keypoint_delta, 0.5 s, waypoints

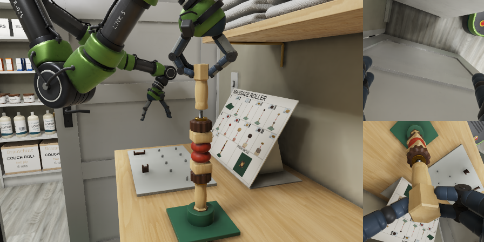R 43 29 562, 3 95 31, -95 -7 30, 24, tips 0 -21 129, 12 20 130, -12 19 130. L -135 271 1325, 0 100 0, -89 0 -46, 126, tips 0 75 145, 12 -74 147, -12 -74 147. Base. Camera 378, 0 22 98, 100 1 0

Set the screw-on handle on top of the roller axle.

R499515501484498504516501494t500506497i500494497m500497499 L500500500 B500500500
